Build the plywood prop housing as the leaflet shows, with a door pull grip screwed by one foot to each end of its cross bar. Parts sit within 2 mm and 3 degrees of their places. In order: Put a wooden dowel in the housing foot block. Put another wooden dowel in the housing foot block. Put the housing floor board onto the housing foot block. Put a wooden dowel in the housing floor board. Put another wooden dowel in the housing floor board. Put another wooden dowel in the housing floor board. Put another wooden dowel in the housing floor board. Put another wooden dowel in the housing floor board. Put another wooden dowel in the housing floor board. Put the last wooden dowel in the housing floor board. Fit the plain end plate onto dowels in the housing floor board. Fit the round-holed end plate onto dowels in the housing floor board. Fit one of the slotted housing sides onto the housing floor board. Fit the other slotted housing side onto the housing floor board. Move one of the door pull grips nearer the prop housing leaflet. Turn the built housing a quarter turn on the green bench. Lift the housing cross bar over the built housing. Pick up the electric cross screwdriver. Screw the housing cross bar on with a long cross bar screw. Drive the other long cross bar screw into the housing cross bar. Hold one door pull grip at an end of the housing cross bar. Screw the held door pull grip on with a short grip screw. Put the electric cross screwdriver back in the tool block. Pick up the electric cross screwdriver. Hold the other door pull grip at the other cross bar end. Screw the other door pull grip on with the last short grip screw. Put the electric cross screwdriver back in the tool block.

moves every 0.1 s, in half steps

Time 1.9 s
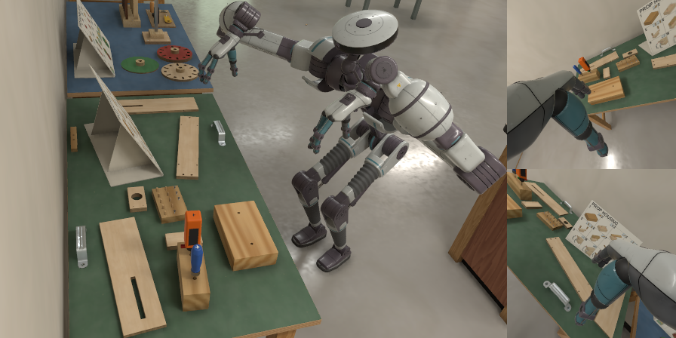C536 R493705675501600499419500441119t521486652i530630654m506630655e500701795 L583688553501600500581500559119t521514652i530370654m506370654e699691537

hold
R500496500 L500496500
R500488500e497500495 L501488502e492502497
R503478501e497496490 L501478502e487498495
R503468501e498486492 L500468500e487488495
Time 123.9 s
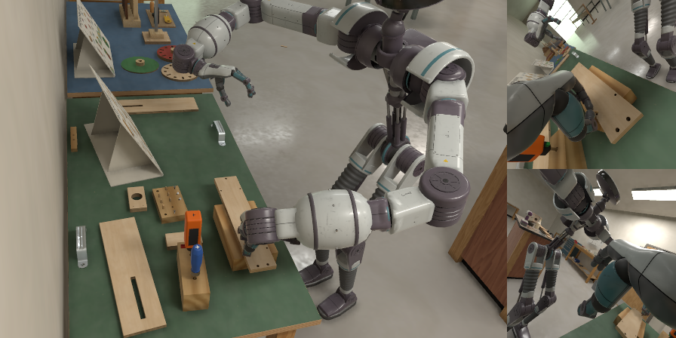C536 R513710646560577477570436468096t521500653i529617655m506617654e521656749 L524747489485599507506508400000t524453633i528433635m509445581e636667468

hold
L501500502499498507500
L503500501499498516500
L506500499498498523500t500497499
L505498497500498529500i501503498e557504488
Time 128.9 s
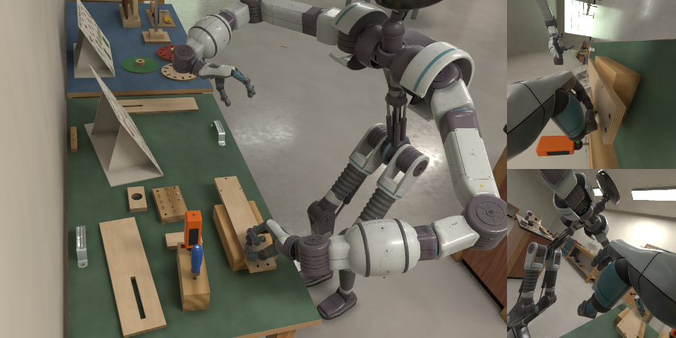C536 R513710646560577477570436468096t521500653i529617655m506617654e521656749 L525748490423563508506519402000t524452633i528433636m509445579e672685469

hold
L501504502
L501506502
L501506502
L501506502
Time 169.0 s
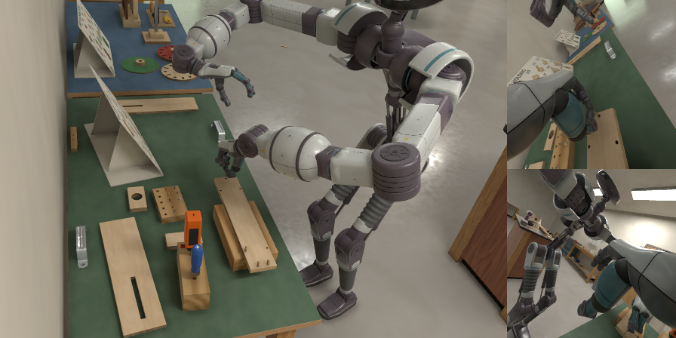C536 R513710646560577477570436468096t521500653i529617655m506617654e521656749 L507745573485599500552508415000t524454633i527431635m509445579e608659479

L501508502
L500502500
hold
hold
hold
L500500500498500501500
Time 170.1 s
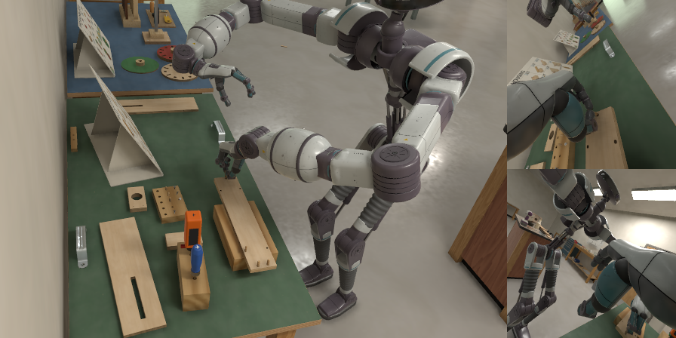C536 R513710646560577477570436468096t521500653i529617655m506617654e521656749 L507747573481598498551508414000t524454633i527431635m509445579e608660479

L502500499499498503500
L500500500499498503500
L501500502498500505500
hold
L502500499497500504500
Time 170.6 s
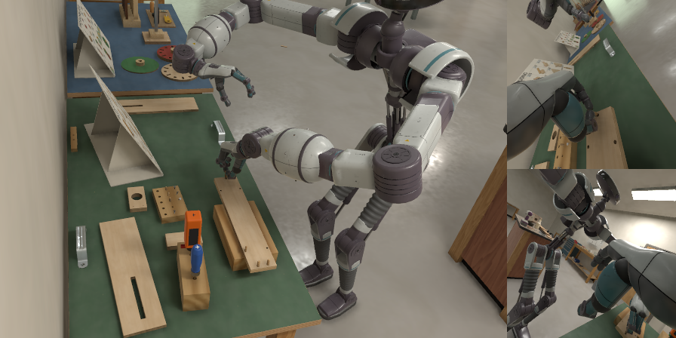C536 R513710646560577477570436468096t521500653i529617655m506617654e521656749 L507747574478598497551508414000t524454633i527431635m509445579e609660478

L502500499497500504500
hold
L501500502499500503500
L501502502500500504500
L500502500498500505500
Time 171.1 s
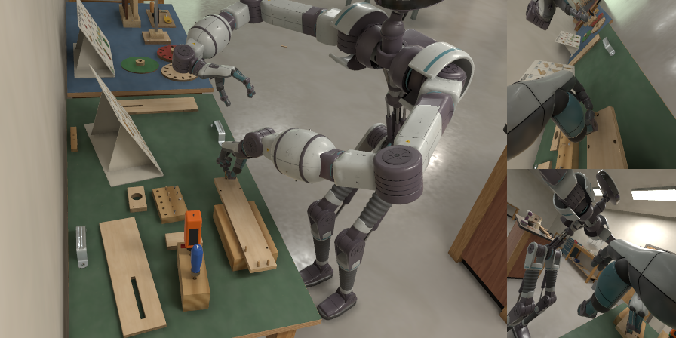C536 R513710646560577477570436468096t521500653i529617655m506617654e521656749 L507747574475597495551509414000t524454633i527431635m509445579e610661478

hold
L501500502497500504500
hold
L503500501499500503500
L500500500498500505500
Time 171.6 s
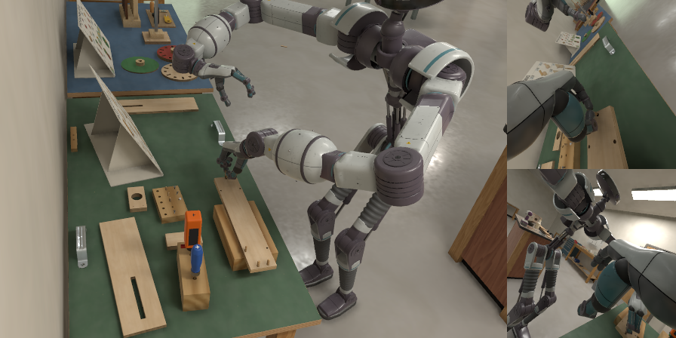C536 R513710646560577477570436468096t521500653i529617655m506617654e521656749 L507747574472596494550509414000t524454633i527431635m509445579e610662477

hold
L500502500497500504500
L502500499497500504500
L503500501500500504500
L501500502500500504500
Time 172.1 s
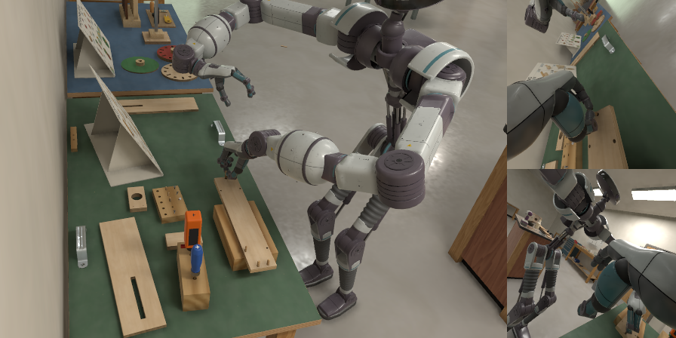C536 R513710646560577477570436468096t521500653i529617655m506617654e521656749 L507747574469595492550509414000t524454633i527431635m509445579e612664477

hold
L500502500497500504500
L500502500
L502506499
L499506498
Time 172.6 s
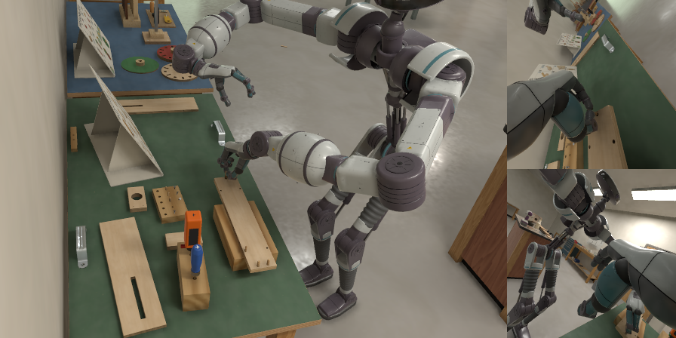C536 R513710646560577477570436468096t521500653i529617655m506617654e521656749 L507747574467594491550510414000t524454633i527431635m509445579e612665477

L500508500
L500506500e498500501
L500506500t500495499i501505497m500499499e498500501
Le499502503
L500506500
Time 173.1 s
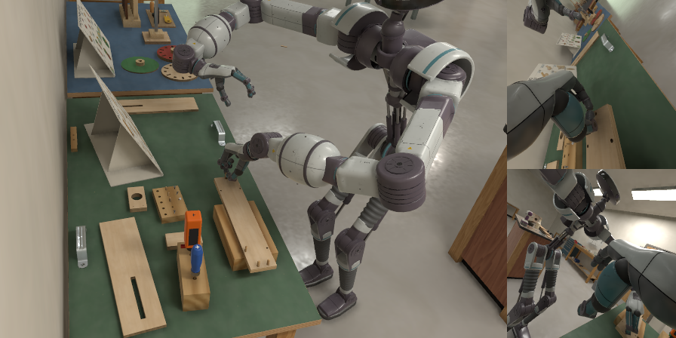C536 R513710646560577477570436468096t521500653i529617655m506617654e521656749 L507748574466594491550510414000t524454633i528432635m509444579e612666477

hold
hold
L500498500
L500494500
L498494501
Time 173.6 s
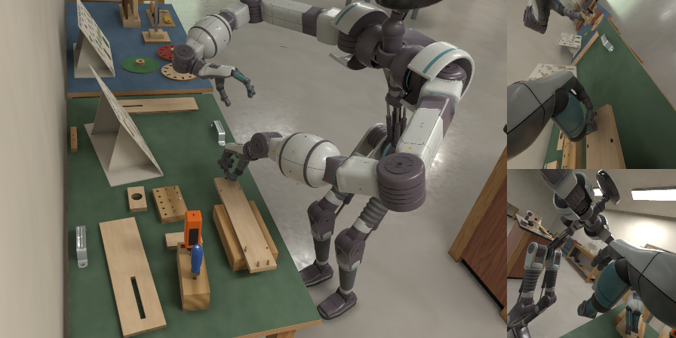C536 R513710646560577477570436468096t521500653i529617655m506617654e521656749 L507748574467594491550510414000t524454634i528432635m509444579e613666477

hold
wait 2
Lt501489494i502510494m500501502
Lt502482489i503516489
L500504500t503478486i504520486m500500501
L500510500
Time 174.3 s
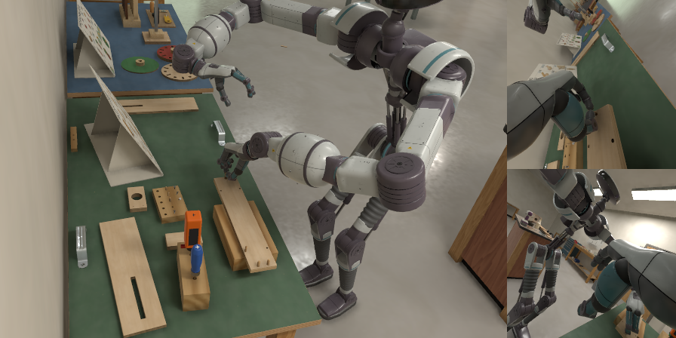C536 R513710646560577477570436468096t521500653i529617655m506617654e521656749 L507748573466594491550510414000t524454634i528432635m509445580e613665477

L503516501t503477486i504521486m500499499
L501520502
L500518500m500500499
hold
hold
L500504500500500500500
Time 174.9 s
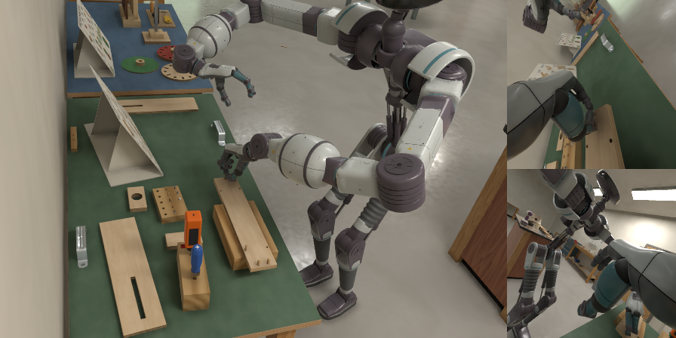C536 R513710646560577477570436468096t521500653i529617655m506617654e521656749 L507749574466594491550510414000t524454634i527432635m509444579e612667477

L501498502t503482490i504517490
L501498502t501494497i501506497
Lt500501500i500499500
hold
Lt500501500i500498500
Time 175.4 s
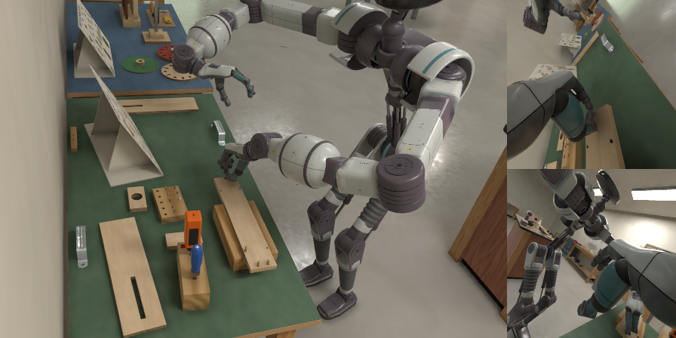C536 R513710646560577477570436468096t521500653i529617655m506617654e521656749 L507749574466594491550510414000t524455634i527432635m509444579e613666477

Lt500501500i500498500
Lt500503500i499496500
Lt500506500i499494500m500501504
Lt500506499i499494500m500500507
L500500500t500503499m500500507
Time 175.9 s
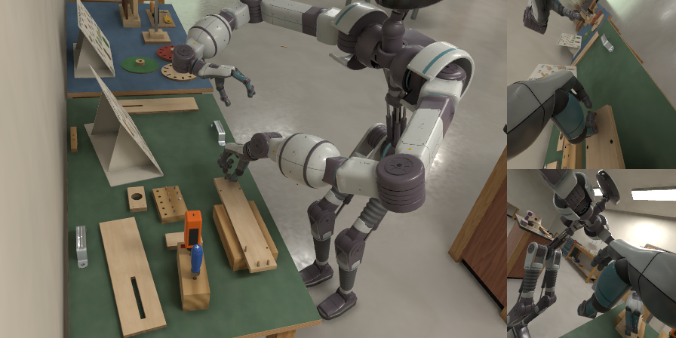C536 R513710646560577477570436468096t521500653i529617655m506617654e521656749 L507749574466594491550510414005t524460634i527425635m509445582e613666477

Lt500500499m500500508
Lm500500506
L500496500m500501506
L500480500e498482496
L500458500500498500500t500498500i500501500e499470494
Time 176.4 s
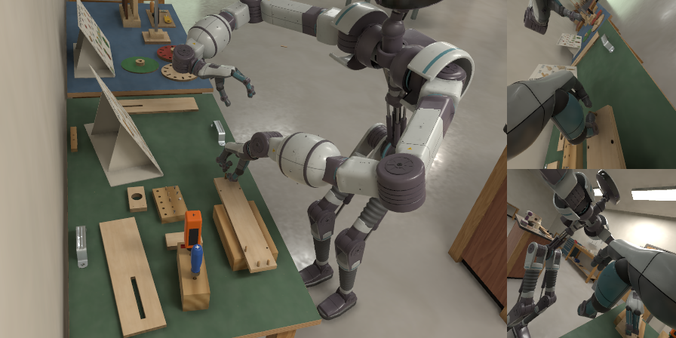C536 R513710646560577477570436468096t521500653i529617655m506617654e521656749 L507747574466594491550510414005t524460633i526423635m509446592e613665477

L495436498502494499500t501498499i501502499e501464493
L487428495504488498500t500499500i500501500e502468495
L461456479505478496500t500498499i500502499e494488501
L437496466508470494500t501495498i501505498m500500497e481512511
L418528455507468492500t500500501i500500501m500500501
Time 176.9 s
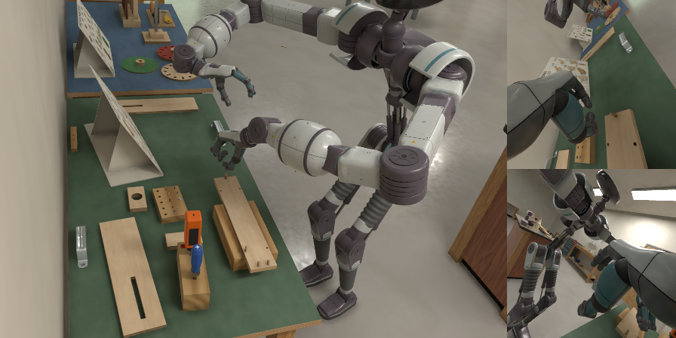C536 R513710646560577477570436468096t521500653i529617655m506617654e521656749 L500736570470595490562511422001t524457632i527426634m509446592e611661477

L410534450508470494500i500498501
L407534449506472495500
L408530447507472497500e461524530
L406524448507470497500e456518532
L406520448507468497500e455518535
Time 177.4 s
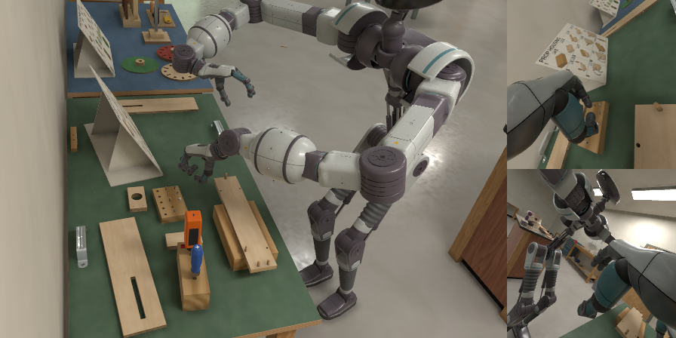C536 R513710646560577477570436468096t521500653i529617655m506617654e521656749 L479743558478597490579512440003t524458633i527424635m509446593e601666484

L416528454506468495500
L430536460505468496500
L457550476504474498500
L481552489503484501500
L496542497
